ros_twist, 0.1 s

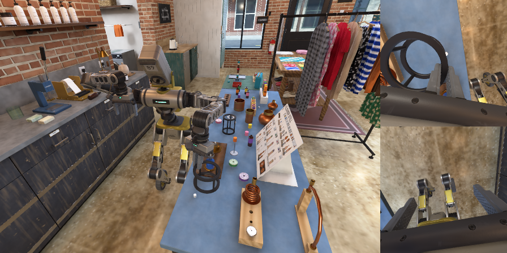R 315 -134 281, 0 0 -100, 0 -100 0, 110. L 593 339 213, 13 -7 -99, -47 -88 0, 12. Base. Camera 1159 463 751, -83 -22 -51, -23 97 -4

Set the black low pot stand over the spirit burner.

right_twist: {linear: {x: 0.000, y: 0.000, z: 0.000}, angular: {x: 0.00, y: 0.00, z: 0.00}}
right_gripper: {position: 0.110}
left_twist: {linear: {x: 0.000, y: 0.000, z: 0.000}, angular: {x: 0.00, y: 0.00, z: 0.00}}
left_gripper: {position: 0.000}
cmd_vel: {linear: {x: -0.005, y: 0.000}, angular: {z: 0.00}}
